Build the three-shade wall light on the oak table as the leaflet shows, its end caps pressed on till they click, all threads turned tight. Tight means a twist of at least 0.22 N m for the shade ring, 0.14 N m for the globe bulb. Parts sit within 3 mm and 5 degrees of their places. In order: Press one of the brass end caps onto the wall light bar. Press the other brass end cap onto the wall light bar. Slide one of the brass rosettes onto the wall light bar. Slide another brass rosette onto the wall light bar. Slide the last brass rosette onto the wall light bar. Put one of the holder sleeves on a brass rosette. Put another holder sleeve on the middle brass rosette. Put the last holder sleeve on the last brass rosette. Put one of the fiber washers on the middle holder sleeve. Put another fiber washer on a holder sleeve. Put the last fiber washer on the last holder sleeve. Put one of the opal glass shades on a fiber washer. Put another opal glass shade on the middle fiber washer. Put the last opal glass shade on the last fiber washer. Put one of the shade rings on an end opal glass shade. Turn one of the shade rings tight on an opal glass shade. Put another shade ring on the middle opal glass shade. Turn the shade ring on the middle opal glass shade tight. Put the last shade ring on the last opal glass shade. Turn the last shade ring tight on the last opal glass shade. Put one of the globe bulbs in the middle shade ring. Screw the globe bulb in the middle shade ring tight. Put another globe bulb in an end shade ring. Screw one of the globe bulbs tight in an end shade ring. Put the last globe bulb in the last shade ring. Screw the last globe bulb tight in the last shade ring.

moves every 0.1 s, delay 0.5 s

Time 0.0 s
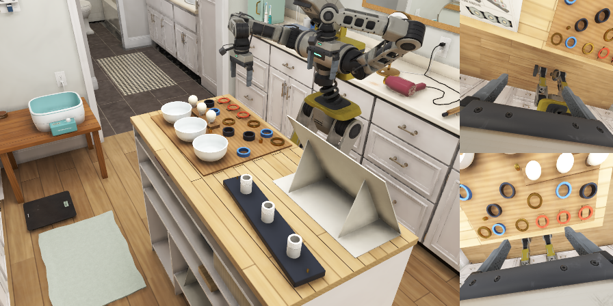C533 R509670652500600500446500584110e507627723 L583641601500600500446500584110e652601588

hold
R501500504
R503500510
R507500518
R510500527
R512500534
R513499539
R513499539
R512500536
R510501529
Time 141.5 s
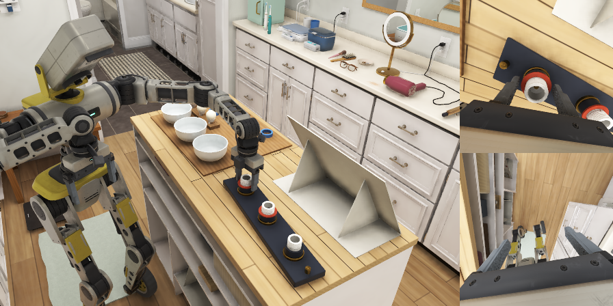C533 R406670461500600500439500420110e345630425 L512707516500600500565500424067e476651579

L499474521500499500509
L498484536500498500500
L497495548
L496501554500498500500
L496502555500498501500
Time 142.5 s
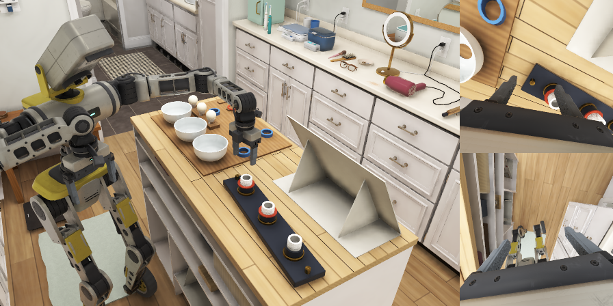C533 R406670461500600500439500420110e345630425 L511695540501600500567499426076e475647600

L496506554500498501500
L497506554500498501500
L497506555500498500500
L496506555501498500500
L496506554501498500500
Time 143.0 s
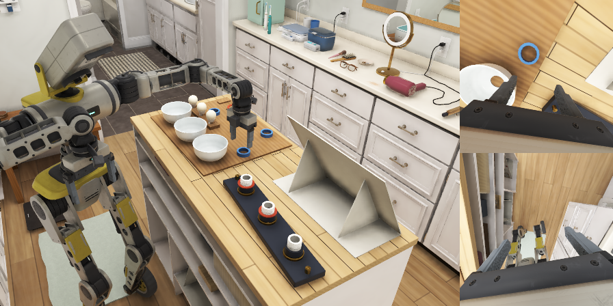C533 R406670461500600500439500420110e345629425 L508697570501600500570499428076e465648625

L496506554500498500500
L496506555500498500500
L497506555500498500500e477501515
L497507554501498500500e480502512
L496507554501497500500e482501510
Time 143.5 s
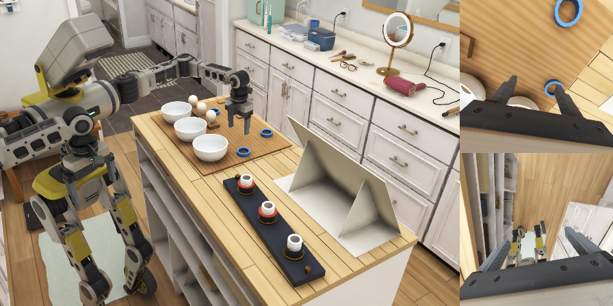C533 R406670461500600500439500420110e345629425 L506700600500600500572500431076e450649642

L496506554e485500508
L496506554500498500500e488501506
L497506554500498500500
L497506555500498500500
L496507554501498500500
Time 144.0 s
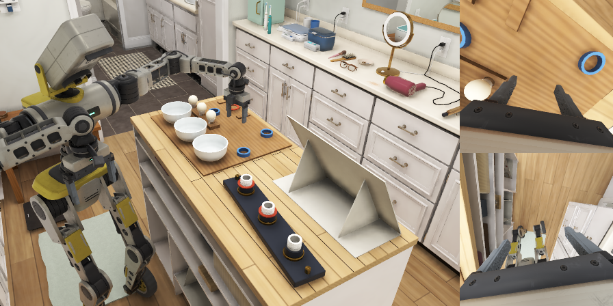C533 R406670461500600500439500420110e345630425 L505704630500600500575500434076e436649651

L496506551501498500500
L497505546501498500500
L498504535
L499503524
L500502512
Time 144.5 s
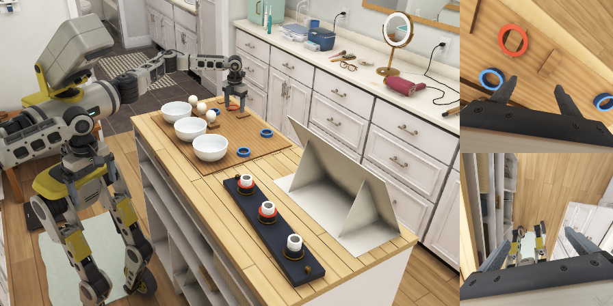C533 R406670461500600500439500420110e345630425 L503707660500600499577499437076e431649653

L500500503500499500500
hold
hold
hold
L501508500
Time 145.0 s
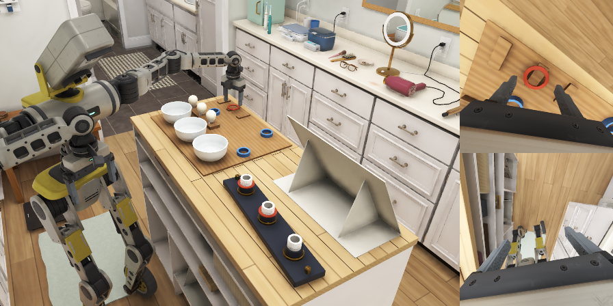C533 R406670461500600500439500420110e345630425 L501710679500600500579500438076e435649652

L501515500
L501516499
L500514500
L500508500
hold
hold
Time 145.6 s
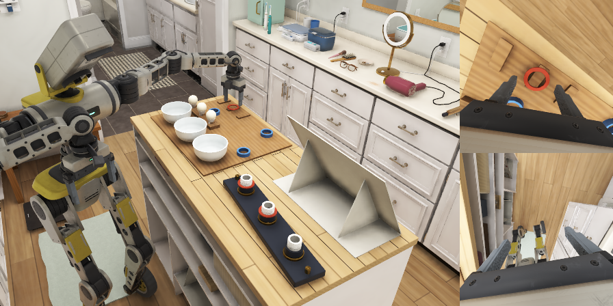C533 R406670461500600500439500420110e345629425 L501711679500600500579500439076e435649651

L500500500500500500470
hold
hold
hold
hold
